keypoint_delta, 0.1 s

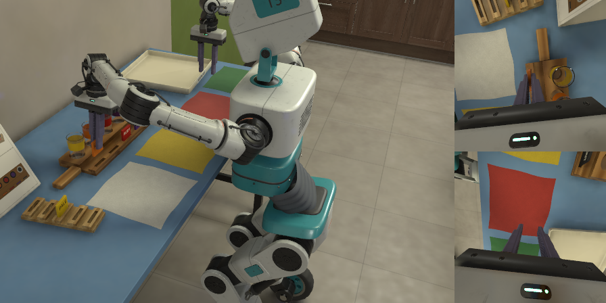R -42 813 1813, 0 100 0, -94 -1 35, 40. L -374 867 1331, -7 98 -17, -93 0 36, 7. Base. Camera 961, 2 55 83, 100 -4 0

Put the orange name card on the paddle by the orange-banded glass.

R500500500 L513506532507499499494499504
